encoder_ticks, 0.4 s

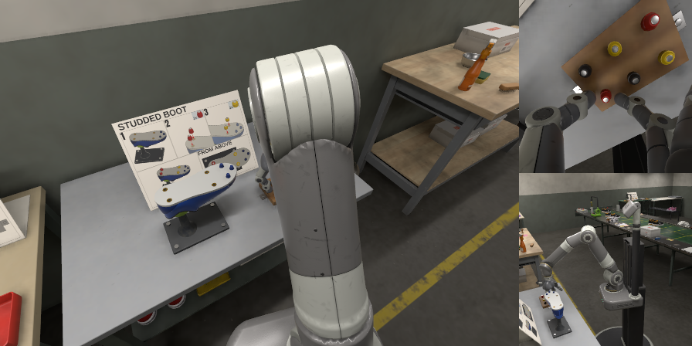R joints -19 22 -29 113 -1 57 80, 540 -55 47, 0 0 -100, -40 -92 0, 27, tips 0 -27 176, 30 122 160, 0 24 178, -30 125 157. Torso joints 603. Base. Head -14 46. Camera 18 137 694, 68 -17 -72, -24 -97 0
1837,2299,1713,3331,2036,2698,2953,27,0,-27,176,30,122,160,0,24,178,-30,125,157,603,0,0,2048,1889,2570

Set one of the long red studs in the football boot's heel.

1838,2300,1714,3334,2040,2692,2953,25,0,-24,176,30,126,156,0,21,178,-30,125,157,603,0,0,2048,1889,2570
